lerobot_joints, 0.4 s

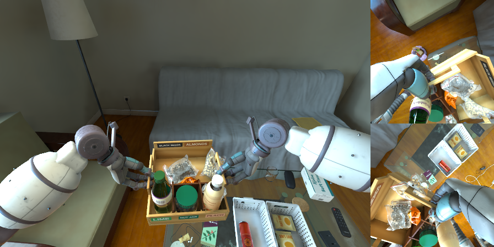R joints 79 51 -80 111 93 -71 132, 574 -64 1003, -21 85 -48, 9 -47 -88, 4, tips 20 52 151, 29 75 154, 5 78 154. L joints 25 49 -14 126 72 -94 145, 519 197 1006, 19 -86 -47, 11 -46 88, 6, tips 22 -49 152, 31 -74 153, 7 -76 153. Torso joints 546. Base. Head 8 36. Camera 147 12 1541, 80 11 -59, 14 -99 0
{"right_j1.pos": 79.2, "right_j2.pos": 51.2, "right_j3.pos": -79.7, "right_j4.pos": 110.8, "right_j5.pos": 92.7, "right_j6.pos": -71.4, "right_j7.pos": 132.4, "right_grip.pos": 3, "right_thumb_x.pos": 20.2, "right_thumb_y.pos": 52.4, "right_thumb_z.pos": 151.1, "right_index_x.pos": 29.0, "right_index_y.pos": 74.9, "right_index_z.pos": 153.9, "right_middle_x.pos": 5.3, "right_middle_y.pos": 78.0, "right_middle_z.pos": 153.9, "left_j1.pos": 24.7, "left_j2.pos": 48.6, "left_j3.pos": -14.2, "left_j4.pos": 126.2, "left_j5.pos": 72.1, "left_j6.pos": -94.3, "left_j7.pos": 145.4, "left_grip.pos": 5, "left_thumb_x.pos": 22.4, "left_thumb_y.pos": -48.9, "left_thumb_z.pos": 152.1, "left_index_x.pos": 30.7, "left_index_y.pos": -73.6, "left_index_z.pos": 153.3, "left_middle_x.pos": 7.1, "left_middle_y.pos": -76.1, "left_middle_z.pos": 153.5, "t1.pos": 546.4, "forward.pos": 0.0, "left.pos": 0.0, "turn_left.pos": 0.0, "pan.pos": 8.1, "tilt.pos": 36.0}

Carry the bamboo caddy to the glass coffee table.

{"right_j1.pos": 79.3, "right_j2.pos": 51.7, "right_j3.pos": -79.4, "right_j4.pos": 110.6, "right_j5.pos": 93.6, "right_j6.pos": -71.7, "right_j7.pos": 132.2, "right_grip.pos": 0, "right_thumb_x.pos": 26.8, "right_thumb_y.pos": 78.4, "right_thumb_z.pos": 139.1, "right_index_x.pos": 29.3, "right_index_y.pos": 56.0, "right_index_z.pos": 146.9, "right_middle_x.pos": 5.5, "right_middle_y.pos": 64.9, "right_middle_z.pos": 148.8, "left_j1.pos": 24.0, "left_j2.pos": 49.0, "left_j3.pos": -13.2, "left_j4.pos": 126.5, "left_j5.pos": 72.7, "left_j6.pos": -93.9, "left_j7.pos": 145.4, "left_grip.pos": 0, "left_thumb_x.pos": 26.0, "left_thumb_y.pos": -73.7, "left_thumb_z.pos": 142.2, "left_index_x.pos": 29.4, "left_index_y.pos": -52.7, "left_index_z.pos": 144.1, "left_middle_x.pos": 6.6, "left_middle_y.pos": -61.9, "left_middle_z.pos": 146.7, "t1.pos": 547.4, "forward.pos": 24.2, "left.pos": -16.1, "turn_left.pos": 0.8, "pan.pos": 8.1, "tilt.pos": 36.0}
